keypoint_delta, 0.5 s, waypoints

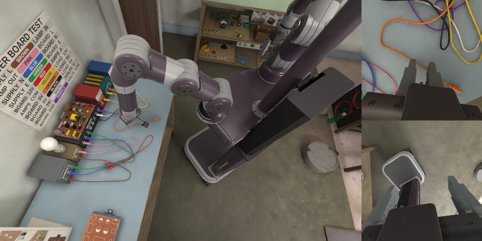R 529 646 763, 0 100 0, 97 0 24, 94. L -234 802 399, -19 95 25, 71 -4 71, 23. Base. Camera 872, 3 90 44, 100 -4 0

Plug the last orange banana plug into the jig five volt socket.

R500500500500500500500500500 L514501495533494511519491554 B500500500
